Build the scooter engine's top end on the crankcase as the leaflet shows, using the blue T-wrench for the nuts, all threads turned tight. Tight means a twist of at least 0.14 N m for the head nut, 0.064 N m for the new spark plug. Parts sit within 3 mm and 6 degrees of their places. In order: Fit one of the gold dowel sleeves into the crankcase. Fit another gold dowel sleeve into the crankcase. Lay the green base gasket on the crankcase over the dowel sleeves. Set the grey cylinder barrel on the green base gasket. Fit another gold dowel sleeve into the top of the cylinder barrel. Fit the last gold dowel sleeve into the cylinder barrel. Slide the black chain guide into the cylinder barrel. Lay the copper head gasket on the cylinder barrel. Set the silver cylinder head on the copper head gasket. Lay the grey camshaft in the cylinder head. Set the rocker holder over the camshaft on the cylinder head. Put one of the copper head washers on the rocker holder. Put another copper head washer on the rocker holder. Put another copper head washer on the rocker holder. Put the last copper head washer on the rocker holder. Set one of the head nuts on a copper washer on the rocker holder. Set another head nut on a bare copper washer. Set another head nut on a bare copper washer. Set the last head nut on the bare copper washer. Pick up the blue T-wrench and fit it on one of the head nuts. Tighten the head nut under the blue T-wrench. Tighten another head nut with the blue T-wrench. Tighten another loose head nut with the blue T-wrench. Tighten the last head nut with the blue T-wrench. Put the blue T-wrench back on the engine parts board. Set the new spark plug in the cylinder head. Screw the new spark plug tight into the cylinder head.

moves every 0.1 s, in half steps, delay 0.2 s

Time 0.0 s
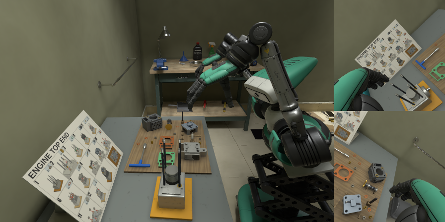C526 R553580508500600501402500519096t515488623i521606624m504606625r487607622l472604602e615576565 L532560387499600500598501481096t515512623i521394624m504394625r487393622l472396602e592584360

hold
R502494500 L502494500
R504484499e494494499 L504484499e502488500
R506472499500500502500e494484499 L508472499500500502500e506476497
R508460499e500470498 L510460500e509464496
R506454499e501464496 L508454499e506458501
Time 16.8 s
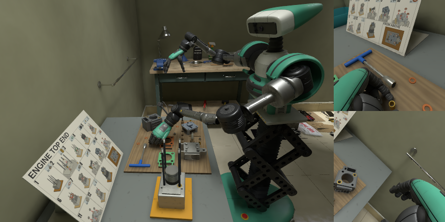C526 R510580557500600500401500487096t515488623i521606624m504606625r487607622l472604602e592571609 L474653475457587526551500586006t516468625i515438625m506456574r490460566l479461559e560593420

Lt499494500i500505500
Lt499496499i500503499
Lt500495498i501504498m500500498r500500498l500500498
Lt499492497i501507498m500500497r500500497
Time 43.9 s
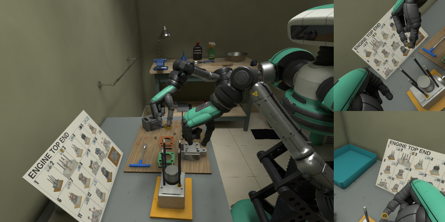C526 R496585399513586451402505483001t516533625i516556626m506544568r490541561l479540555e568573486 L519581368500600500598500480012t515472624i515435625m507456574r491460566l479461559e591586319

hold
hold
hold
hold
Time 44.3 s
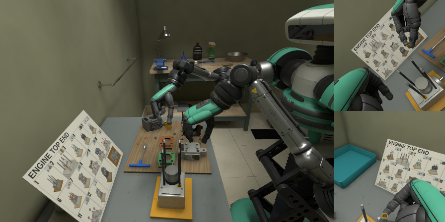C526 R496585400513586451402505483001t516533625i516556626m506544568r490541561l479540555e568573487 L519580369500600500598500480012t515472624i515435625m507456574r491460566l479461559e591586320

hold
hold
hold
hold
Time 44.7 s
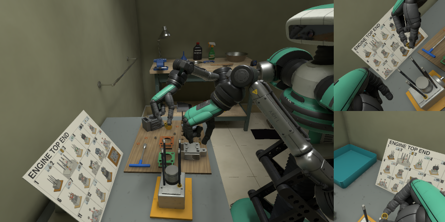C526 R496585401513586450402505483001t516533625i516556626m506544568r490541561l479540555e568572487 L519580370500600500598500480012t515472624i515435625m507456574r491460566l479461559e591586320

hold
R498514502
R497528505
R497534505
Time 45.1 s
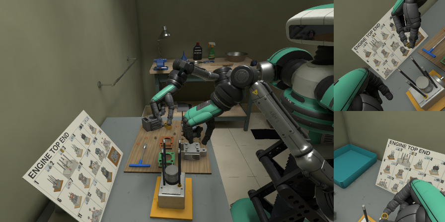C526 R496586400513586451402505483001t516533625i516556626m506544568r490541561l479540555e568573487 L519580369500600500598500480012t515472624i515435625m507456574r491460566l479461559e591586320

R498530502
R498518500
hold
hold
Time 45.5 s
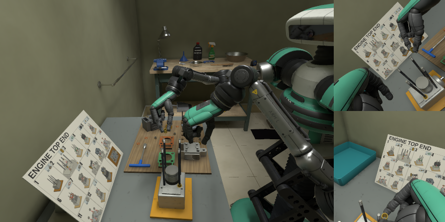C526 R495592401514586451402505483001t516533625i516556626m506544568r490541561l479540555e569576488 L519580369500600500598500480012t515472624i515435625m507456574r491460566l479461559e591586320

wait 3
R499504492
R497506484
R498508478502502502500
R498508480
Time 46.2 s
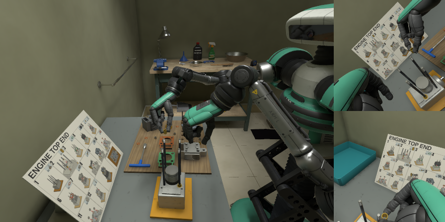C526 R495592400513586451402505483001t516533625i516556626m506544568r490541561l479540555e569576488 L519580369500600500598500480012t515472624i515435625m507456574r491460566l479461559e591586320

R498506488
hold
R498500500
R498504500
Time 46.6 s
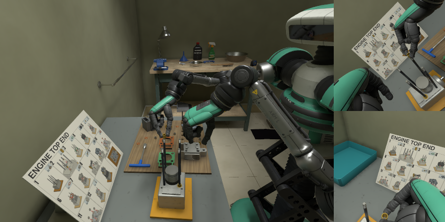C526 R494594396513586451402505483001t516533625i516556626m506544568r490541561l479540555e569576484 L519580369500600500598500480012t515472624i515435625m507456574r491460566l479461559e591586320

R500506500
R500506500
R498502500
hold
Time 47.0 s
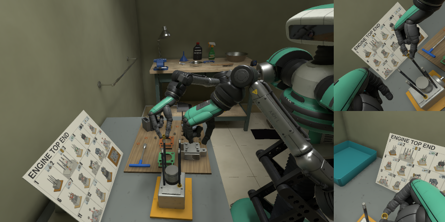C526 R494595396512586451402505483001t516533625i516556626m506544568r490541561l479540555e569576484 L519580369500600500598500480012t515472624i515435625m507456574r491460566l479461559e591586320

R500502500
R502504500
R502506500
R500508502
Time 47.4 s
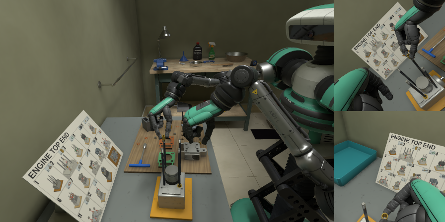C526 R494596396512586451402505483001t516533625i516556626m506544568r490541561l479540555e569577484 L519580369500600500598500480012t515472624i515435625m507456574r491460566l479461559e591586320

R500522502
R500536500
R500548500
R500550500
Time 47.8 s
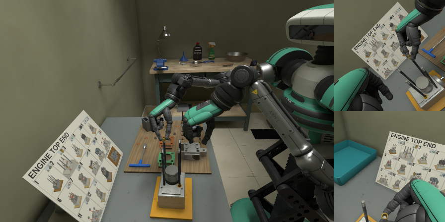C526 R494599396512586451402505483001t516533625i516556626m506544568r490541561l479540555e570579484 L519580369500600500598500480012t515472624i515435625m507456574r491460566l479461559e591586320

R500554500
R500554500
R500554500e507518503
R500552500
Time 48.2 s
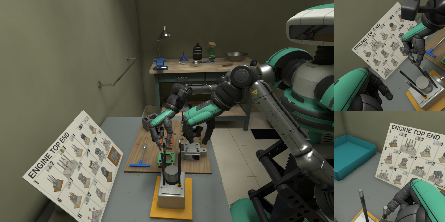C526 R494611396513586451402505483001t516533625i516555626m506544568r490541561l479540555e571585484 L519580369500600500598500480012t515472624i515435625m507456574r491460566l479461559e591586320

R500552500
R500554500
R500554500
R500550500
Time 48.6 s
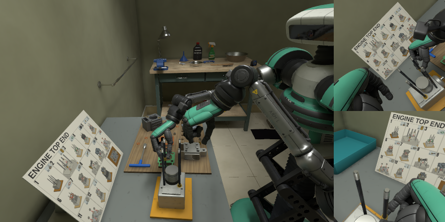C526 R494622396513586451402505483001t516533625i516555626m506544568r490541561l479540555e573589484 L519580369500600500598500480012t515472624i515435625m507456574r491460566l479461559e591586320

R500542500
R500532500
R500522500
R500516500
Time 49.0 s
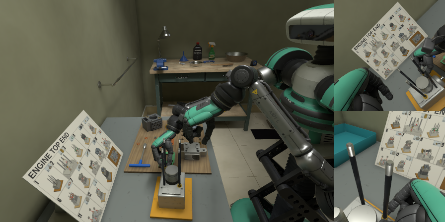C526 R494632396513586451402505483001t516533625i516555626m506544568r490541561l479540555e574593483 L519580369500600500598500480012t515472624i515435625m507456574r491460566l479461559e591586320

R500516500
R500514500
R500508500
Rt500506499i501496499
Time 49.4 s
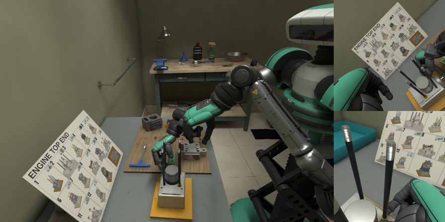C526 R494636396513586451402505483001t516533625i516555626m506544568r490541561l479540555e575594482 L519580369500600500598500480012t515472624i515435625m507456574r491460566l479461559e591586320

Rt500502500i500499500
Rt500499500i500501500
Rt500499500
Rt500498500i500502500
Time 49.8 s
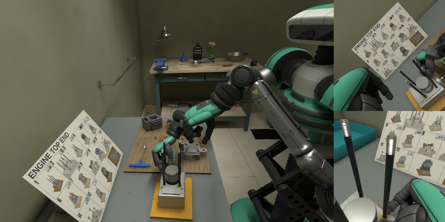C526 R494637396513586451402505483002t516532625i516556627m506544568r490541561l479540555e575594482 L519580369500600500598500480012t515472624i515435625m507456574r491460566l479461559e591586320

Rt500497500i500503500
Rt499494499i499507499m500500501r500500501l500500501
Rt499492499i499508499m500500502r500500502l500500502
Rt498493499m500499503l500499503
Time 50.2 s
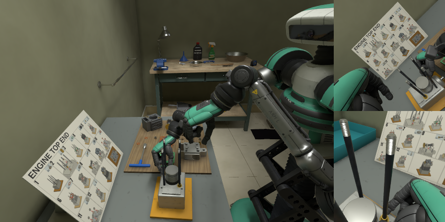C526 R494637396513586451402505483006t517530625i516558626m506544568r490541561l479540555e575594482 L519580369500600500598500480012t515472624i515435625m507456574r491460566l479461559e591586320

Rt499498500m500499503r500500502
Rt499501500m500500502r500500502l500500502
R500500500t500503500m500500502r500500502
Rm500500502r500500502
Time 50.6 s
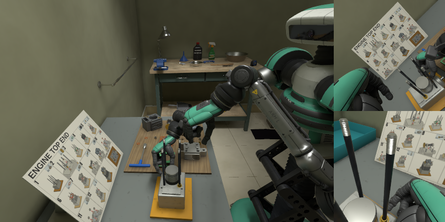C526 R494637396513586451402505483015t515524624i515566625m506543572r490541565l478539559e575594482 L519580369500600500598500480012t515472624i515435625m507456574r491460566l479461559e591586320

Rl501500501
Rm500501501
Rt499501500
Lt500504501i500494501
Lt499516502i499481502
Rt499501500 Lt499529501i499469500
Lt500533498i500471498
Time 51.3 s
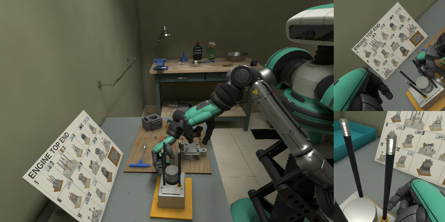C526 R494637396513586451402505483014t515526624i515566625m506544574r490541566l479539560e575594482 L519580369500600500598500480022t515478626i515427627m507456574r491460566l479461559e591586320

Lt500524496i501480496
hold
hold
Lt500501500
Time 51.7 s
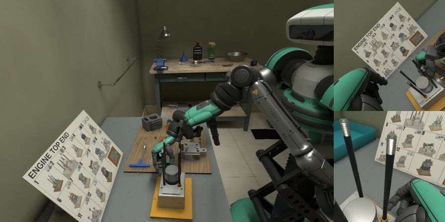C526 R494637396513586451402505483014t515526625i515566625m506544574r490541566l479539560e575594482 L519580369500600500598500480069t515511623i515398625m507456574r491460566l479461559e591586320

hold
Lt501500500
Rt498501500
R500498502
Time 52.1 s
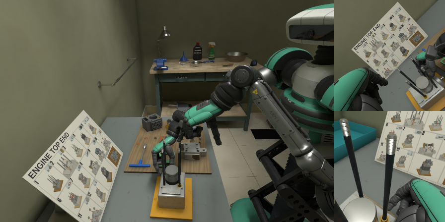C526 R494637396513586451402505483014t515526625i515566625m506544574r490541566l479539560e575594482 L519580369500600500598500480070t515512623i515399625m507456574r491460566l479461559e591586320

R499492515
R495480527
R496464531t501501500
R497450527t501502500e493480530
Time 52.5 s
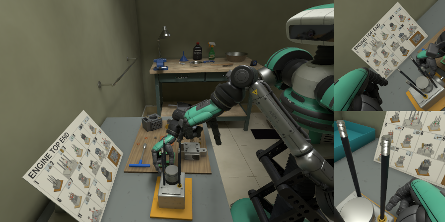C526 R493635399513586451402505483013t514527625i515566625m506544574r490541566l479539560e575594485 L519580369500600500598500480070t515512623i515399625m507456574r491460566l479461559e591586320

R497428519e488470525
R498408511e487464517
R500398508500500498500e486460511
R500394508e485456507
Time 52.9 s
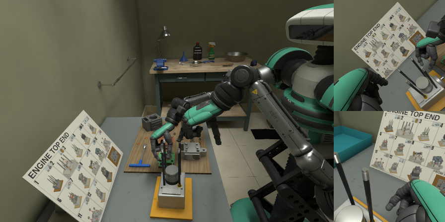C526 R493620404512586451401505483011t515528624i515566625m506544574r490541566l479539560e573588490 L519580369500600500598500480070t515512623i515399625m507456574r491460566l479461559e591586320

R502394510500500500500e487454505
R503398514
R511410535504500501500
R521428557511500502500
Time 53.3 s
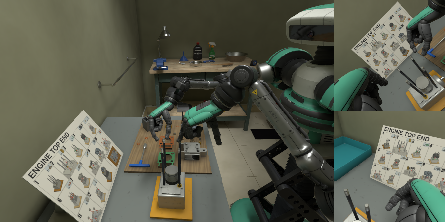C526 R493598406512586451401505484011t515529624i515566625m506544574r490541566l479539560e570579492 L519580369500600500598500480070t515512623i515399625m507456574r491460566l479461559e591586320

R529454578515500501500
R534476591515498503500
R537490597517498503500
R539492596519500503500e529492576
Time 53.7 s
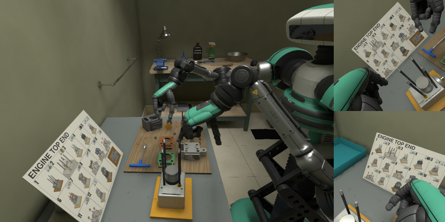C526 R498587422510591459401504485011t515529624i515566625m506544574r490541566l479539560e572575503 L519580369500600500598500480070t515512623i515399625m507456574r491460566l479461559e592586320

R538492595519500503500e530490572
R538492595517498503500e536492571
R539492596517498503500
R537490597517500503500
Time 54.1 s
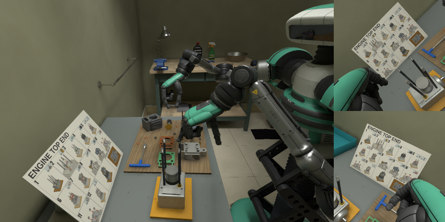C526 R506585443507595471401502485011t515529624i515566625m506544574r490541566l479539560e579574519 L519581369500600500598500480070t515512623i515399625m507456574r491460566l479461559e591586320

R537492597519500503500
R537492597519500503500
R539492596519500503500
R538494595519498503500
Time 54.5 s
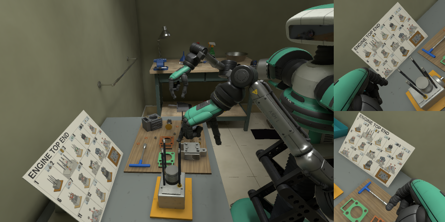C526 R513583464503599483401501486011t515529624i515566625m506544574r490541566l479539560e588572533 L519580369500600500598500480070t515512623i515399625m507456574r491460566l479461559e591586320

R536492593517498503500
R533492587515500501500
R527494568513500502500
R519496547511500502500e535486522
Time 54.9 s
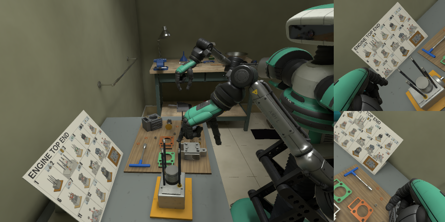C526 R521581485501600495401500485011t515529624i515566625m506544574r490541566l479539560e601570543 L519580369500600500598500480070t515512623i515399625m507456574r491460566l479461559e591586320

R508498523e519486513
R501498508e505494503
hold
hold
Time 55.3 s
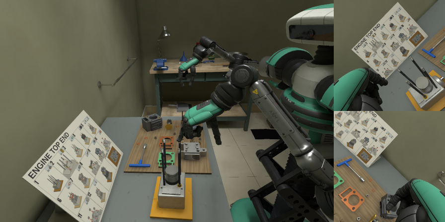C526 R523581491500600500401500485011t515529624i515566625m506544574r490541566l479539560e606568547 L519580369500600500598500480070t515512623i515399625m507456574r491460566l479461559e591586320

hold
hold
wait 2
L495504517t500497501i500499500
L487510537500498500500t500492501i500502500
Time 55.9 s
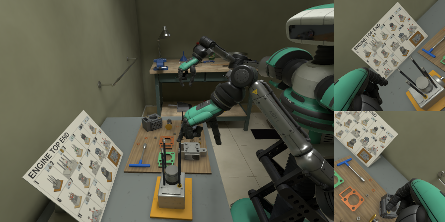C526 R523581491500600500401500485011t515529624i515566625m506544574r490541566l479539560e606568546 L519580369500600500598500480070t515512623i515399625m507456574r491460566l479461559e591586320

L479516561500496500500t500490501i500504500
L472520579500494500500t500490501i500506500
L470524589500494500500i500510498
L469526593500494502500t500494499i500507499
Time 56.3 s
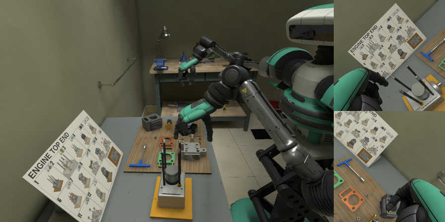C526 R523581491500600500401500485011t515529624i515566625m506544574r490541566l479539560e605568546 L515584381501600500598499482057t515502624i515403625m507456574r491460566l479461559e585587328

L469526595500492502500t500492494i500509491
L469526595500492502500t500489486i500508489
L467526594500494502500t500489484i501510485
L467528594500494502500t501491489i502510491
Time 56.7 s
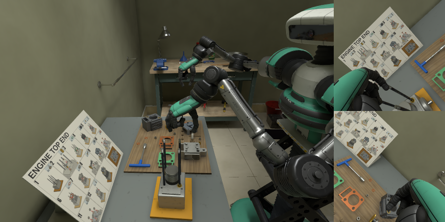C526 R523581491500600500401500485011t515529624i515566625m506544574r490541566l479539560e605568546 L508589402501600500599499488039t516490618i515417617m507456574r491460566l479461559e576588343

L470540587500494502500t501488495i501510496
L474556576500494502500t501490498i501509499
L482578554t501490499
L490592532i501505500
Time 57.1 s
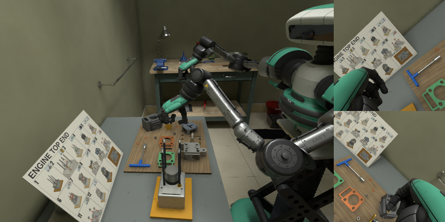C526 R523581492500600500401500485011t515529624i515566625m506544574r490541566l479539560e605568546 L501598421500600500600500492018t517477607i517430608m507456574r491460566l479461559e571589357

L496600513t499505499i500502499e518538497
L500604502t499505500i500502500e522538488
L502606498t501500500e524538489
L502604500t501497500
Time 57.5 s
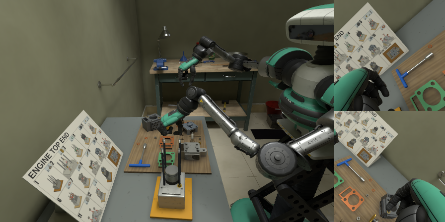C526 R523581491500600500401500485011t515529624i515566625m506544574r490541566l479539560e605568546 L500619425500600500600500492016t516476606i517434607m507456574r491460566l479461559e574597358

L502600500t501496500
L502592498t500499499i501502499
L500572498t500499499i501503499m500500498r500500498l500500498
L500550500t499500500i500501500m500500501r499500500l500500501
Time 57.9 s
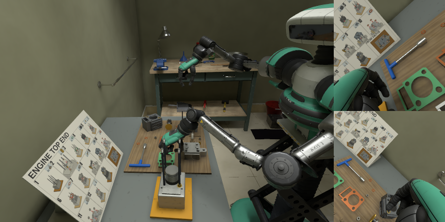C526 R523581492500600500401500485011t515529624i515566625m506544574r490541566l479539560e606568546 L500641425500600500600500492012t518472606i518435608m507456574r491460566l479461559e580604358

L502526500t500498500i500501500m500500499r500500499l500500499
Lt500499501i499498501m500500501r500500501l500500501
Lr500500501
hold
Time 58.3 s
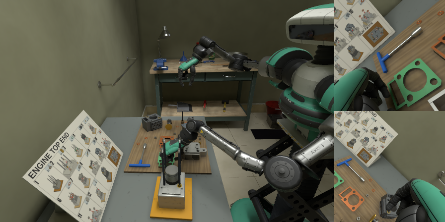C526 R523581492500600500401500485011t515529624i515566625m506544574r490541566l479539560e606568546 L500648425500600500600500492010t517471606i518436608m507456573r490460565l479461559e581606358

L500502502
L500512508500498500500
L501524514
L500528512500498498500
L501528504
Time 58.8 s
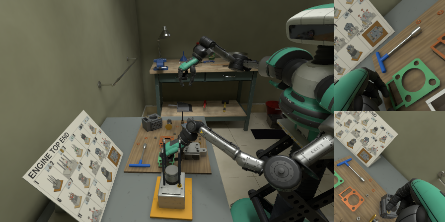C526 R523581491500600500401500485011t515529624i515566625m506544574r490541566l479539560e606568546 L500650427500600500600500493010t517471607i517435608m507456574r490460566l479461559e581607360

L500524502
L502518502
L501508504
L499502506
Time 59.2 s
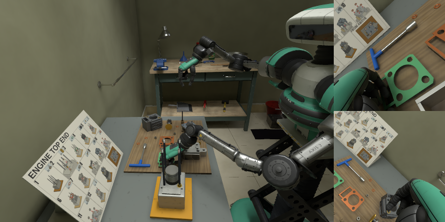C526 R523581491500600500401500485011t515529624i515566625m506544574r490541566l479539560e606568546 L500656428501600500600499494010t517471607i517435608m507456574r490460566l479461559e582608362

hold
hold
Lt500497500i500503500
Lt500495500i501505500
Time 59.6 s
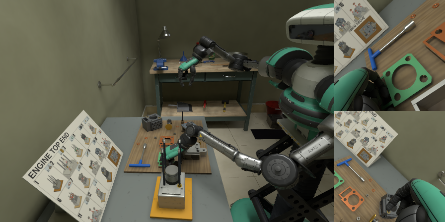C526 R523581492500600500401500485011t515529624i515566625m506544574r490541566l479539560e606568546 L500656429501600500600499494010t517471607i517435608m507456574r490460566l479461559e582608363

Li501505500
Li501505500
Li500505500
Lt500499500i500505500
